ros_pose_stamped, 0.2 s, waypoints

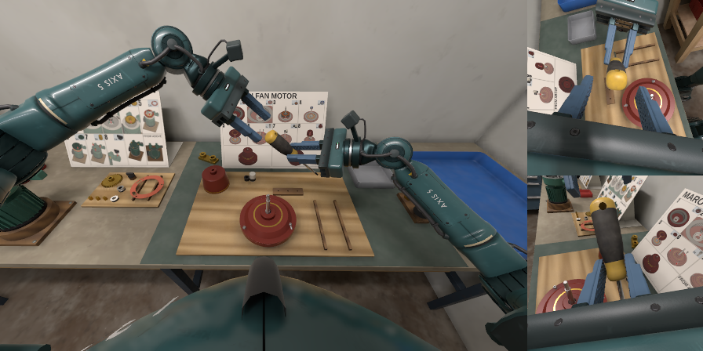R 492 -77 1045, 38 88 -28, 90 -29 31, 26. L 496 9 1119, 0 -72 -69, -90 30 -32, 57. Base. Head 0 45. Camera 111 0 1337, 71 0 -70, 0 -100 0
right_pose: {position: {x: 0.4925, y: -0.0770, z: 1.0448}, orientation: {x: -0.586, y: -0.546, z: -0.548, w: 0.242}}
right_gripper: {position: 0.0261}
left_pose: {position: {x: 0.4960, y: 0.0088, z: 1.1187}, orientation: {x: 0.490, y: -0.778, z: 0.335, w: 0.208}}
left_gripper: {position: 0.0575}
base: {forward: 0.0000, left: 0.0000, turn_left: 0.000}
head: {pan: 0.001, tilt: 0.779}

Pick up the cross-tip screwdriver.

right_pose: {position: {x: 0.4928, y: -0.0771, z: 1.0445}, orientation: {x: -0.586, y: -0.546, z: -0.548, w: 0.242}}
right_gripper: {position: 0.0147}
left_pose: {position: {x: 0.4961, y: 0.0091, z: 1.1185}, orientation: {x: 0.491, y: -0.777, z: 0.335, w: 0.208}}
base: {forward: 0.0004, left: -0.0006, turn_left: -0.001}
